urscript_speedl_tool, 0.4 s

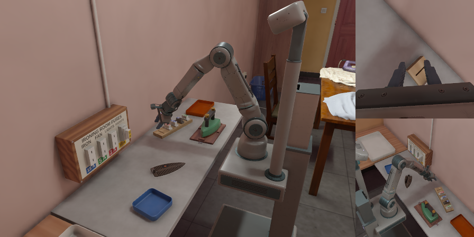R -134 695 1378, -45 81 37, -23 -50 83, 38. Base. Camera 816, -1 43 90, 100 2 0

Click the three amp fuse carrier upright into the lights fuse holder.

speedl(in_tool([-0.177, 0.139, 0.091, 0.00, -0.07, 1.86]), a=5)
rq_move(167)
set_base([0.000, 0.000, 0.000])
